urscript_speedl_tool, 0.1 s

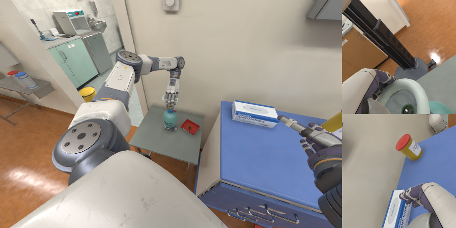R 357 255 196, -5 19 98, 94 33 -1, 96, tips 15 -12 123, 21 106 124, 4 106 125, -13 107 122, -28 104 102. L -5 491 577, 0 100 1, 25 -1 97, 93, tips 15 11 123, 21 -102 124, 4 -93 126, -12 -93 121, -27 -94 107. Base. Head 46 48. Camera 1530, 0 74 67, 100 0 0

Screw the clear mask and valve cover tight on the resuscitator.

speedl(in_tool([0.000, 0.000, 0.000, 0.00, 0.00, 0.00]), a=5) # right
rq_move(0) # right
set_thumb([0.000, 0.000, 0.000]) # right
set_index([0.000, 0.000, 0.000]) # right
set_middle([0.000, 0.000, 0.000]) # right
set_ring([0.000, 0.000, 0.000]) # right
set_little([0.000, 0.000, 0.000]) # right
speedl(in_tool([0.000, 0.000, 0.000, -0.01, -0.03, -0.11]), a=5) # left
rq_move(11) # left
set_thumb([-0.001, 0.076, -0.021]) # left
set_index([0.005, -0.056, -0.010]) # left
set_middle([0.000, -0.020, 0.001]) # left
set_ring([0.000, -0.012, 0.000]) # left
set_little([0.000, -0.010, -0.006]) # left
set_base([0.000, 0.000, 0.00])
set_head([0.00, 0.00])
